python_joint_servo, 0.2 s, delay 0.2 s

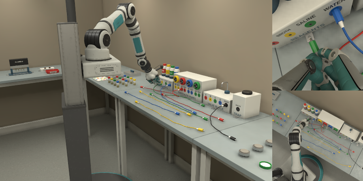R joints -47 58 96 -117 17 -43, 565 440 54, 55 21 -81, -74 -33 -59, 19, tips 0 30 93, 10 0 148, -4 -8 130, 7 -13 112, -8 -3 147. Torso joints 767. Base. Camera -124 -1477 578, 25 93 -27, 96 -27 -3
arm.servo_j([-0.812, 1.017, 1.676, -2.038, 0.293, -0.758])
arm.gripper.move(0.019)
arm.move_thumb(0.000, 0.030, 0.093)
arm.move_index(0.010, 0.000, 0.148)
arm.move_middle(-0.004, -0.008, 0.130)
arm.move_ring(0.007, -0.013, 0.112)
arm.move_little(-0.008, -0.003, 0.147)
torso.move(0.767)
base.move(0.000, 0.000, 0.000)

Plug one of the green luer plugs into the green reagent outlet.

arm.servo_j([-0.792, 1.027, 1.611, -1.699, 0.261, -1.019])
arm.gripper.move(0.024)
arm.move_thumb(0.000, 0.028, 0.098)
arm.move_index(0.005, 0.001, 0.145)
arm.move_middle(-0.009, -0.012, 0.124)
arm.move_ring(0.011, -0.014, 0.105)
arm.move_little(-0.002, -0.003, 0.143)
